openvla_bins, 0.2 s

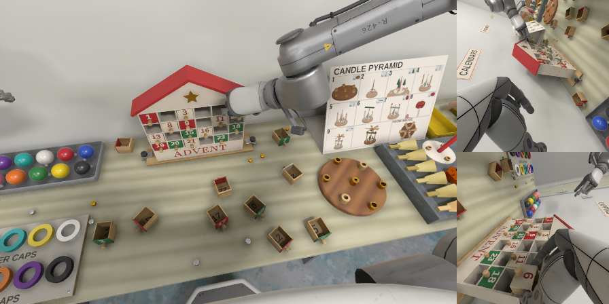R 27 -121 629, -11 -12 99, -99 12 -9, 28, tips 13 19 134, 16 79 135, 7 48 67, -11 47 60. L -515 -108 477, -19 -1 98, -95 26 -19, 34, tips 13 -16 134, 16 -86 135, 7 -47 80, -11 -43 71. Base. Camera 660, 0 -60 -80

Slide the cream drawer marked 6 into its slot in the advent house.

128 128 128 128 128 128 79 128 126 128 128 130 128 128 128 128 128 128 128 128 128 128 128 128 128 86 128 128 128 128 128 128 128 128 128 128 128 128 128 128 128
